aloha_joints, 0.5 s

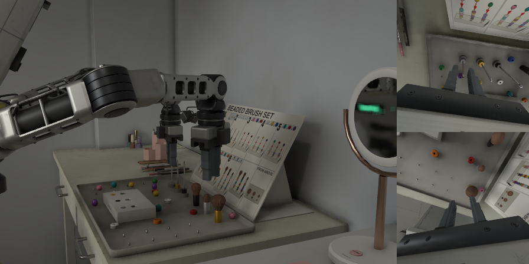R joints 113 24 -114 63 -64 87 -97, 559 -177 887, 0 1 -100, 75 66 1, 31. L joints 112 25 -119 70 -64 80 -142, 549 175 842, 0 0 -100, 2 -100 0, 22. Torso joints 242. Base. Camera 227 -1116 1147, 30 94 -16, 95 -30 0
[1.958, 0.438, -2.076, 1.216, -1.125, 1.399, -2.472, 0.20, 1.981, 0.414, -1.998, 1.101, -1.122, 1.522, -1.689, 0.28, 0.242, 0.000, 0.000, 0.000]

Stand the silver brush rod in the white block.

[1.981, 0.442, -2.062, 1.211, -1.113, 1.426, -2.476, 0.00, 1.981, 0.414, -1.998, 1.103, -1.122, 1.521, -1.689, 0.28, 0.242, 0.000, 0.000, 0.000]
